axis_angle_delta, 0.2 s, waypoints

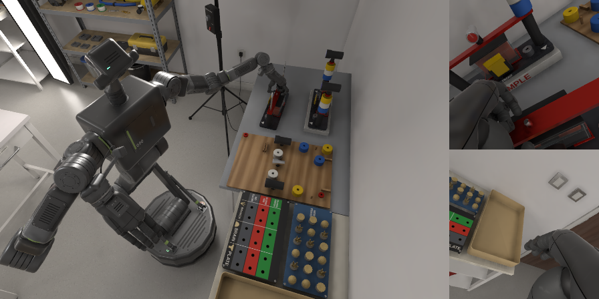R 380 -305 450, 0 0 -100, 100 0 0, 96, tips 15 -12 123, 21 106 124, 4 106 125, -13 107 122, -28 104 102. L 327 720 107, 6 -12 -99, -97 -24 -3, 23, tips 16 -21 106, 16 -74 108, 7 -43 74, -10 -40 66, -22 -39 59. Base. Camera 743 -402 1126, -36 50 -79, 84 54 -5

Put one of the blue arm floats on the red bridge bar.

right position: 0.0 0.0 0.0; rotation: 0.63 0.76 0.18 0.4
left position: 0.1 -0.2 2.2; gripper: 2.3; thumb: 0.0 0.0 0.0; index: 0.1 0.0 0.1; middle: 0.0 0.0 0.0; ring: 0.0 0.0 0.0; little: 0.1 0.1 0.0
base: 0.0 0.1 0.0
